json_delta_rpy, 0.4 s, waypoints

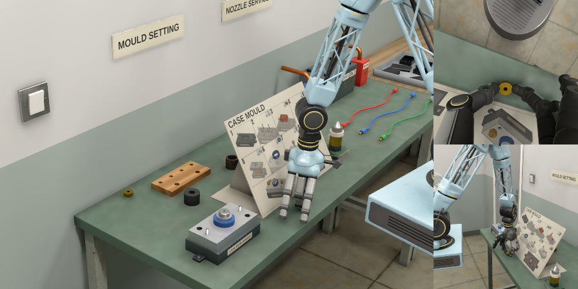R 450 139 23, 1 0 -100, -46 89 -1, 23, tips 0 -25 176, 30 110 168, 0 21 178, -30 110 169. Base. Camera -574 1440 1023, 66 -61 -45, -67 -74 2

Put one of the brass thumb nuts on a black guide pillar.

{"arm": {"position": {"x": -1.1, "y": 2.4, "z": 27.1}, "rotation": {"roll": -1.6, "pitch": 0.0, "yaw": 10.8}, "grip": 0.05, "thumb": {"thumb_x": 0.0, "thumb_y": 9.3, "thumb_z": -2.8}, "index": {"index_x": 0.0, "index_y": -12.8, "index_z": 6.9}, "middle": {"middle_x": 0.0, "middle_y": -13.6, "middle_z": -4.8}, "ring": {"ring_x": 0.0, "ring_y": -10.9, "ring_z": 6.6}}, "base": {"forward": 0.1, "left": 0.0, "turn_left": 0.0}}
